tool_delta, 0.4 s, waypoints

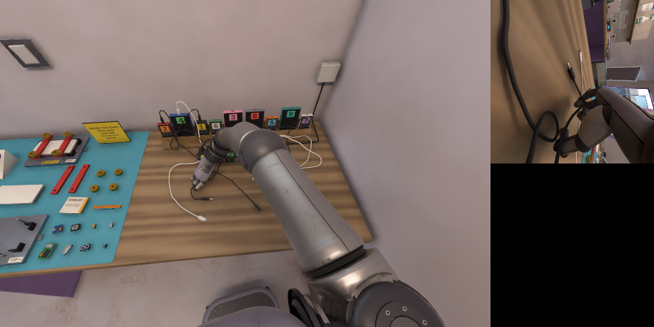R -173 624 390, -51 85 17, -32 0 -95, 28, tips 13 12 91, 13 68 91, 5 37 63, -8 33 55. Base. Head -15 53. Camera 1485, 0 80 60, 100 0 0

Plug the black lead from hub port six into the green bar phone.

R498503494487500479499t500500501i500499500m500500500r500500500
